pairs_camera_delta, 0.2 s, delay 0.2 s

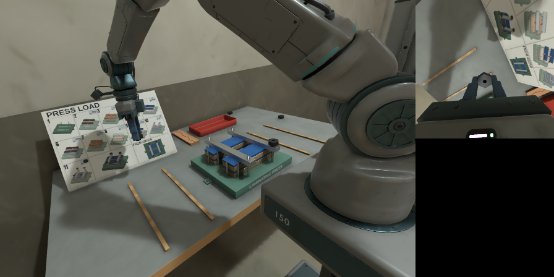R -239 -13 643, 10 91 41, -15 -39 91, 30. Base. Camera 404, -10 -90 -42

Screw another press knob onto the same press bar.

position x=+56 y=-15 z=+19 rotation rx=-0.6 ry=-5.8 rz=-2.5 grip=-14
